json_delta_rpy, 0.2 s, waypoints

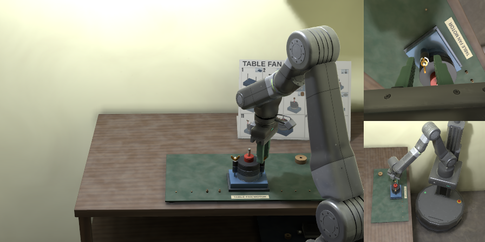R 359 -363 967, 0 0 -100, 19 98 0, 31. Camera 20 1298 1965, 31 -83 -46, -94 -35 0

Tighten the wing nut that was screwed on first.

{"arm": {"position": {"x": 0.8, "y": -0.1, "z": 1.3}, "rotation": {"roll": 0.1, "pitch": 0.5, "yaw": -6.5}, "grip": 0.00}}
